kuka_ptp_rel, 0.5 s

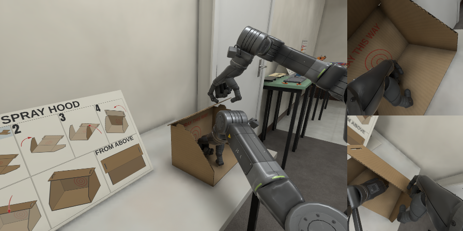R joints 128 34 -96 106 -90 98 -82, 487 -131 1000, -16 10 -98, 85 -49 -19, 31, tips 16 16 107, 15 80 109, 6 44 74, -10 40 66, -21 39 60. L joints 71 15 -62 94 56 -73 8, 520 -63 799, 1 0 -100, -53 85 0, 29, tips 16 -16 107, 16 -77 107, 6 -44 74, -10 -41 66, -21 -39 59. Torso joints 179. Camera 521 544 1202, 22 -91 -35, -97 -22 -3

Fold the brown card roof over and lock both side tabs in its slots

R: PTP_REL {A1 -0.05, A2 -0.88, A3 -1.39, A4 5.66, A5 -4.24, A6 -0.07, A7 5.97}
R: GRIP(28.2)
R: SET_index({index_x -0.1, index_y -2.2, index_z -1.3})
L: PTP_REL {A1 0.00, A2 -0.02, A3 0.00, A4 -0.10, A5 0.03, A6 0.03, A7 -0.06}
L: GRIP(31.5)
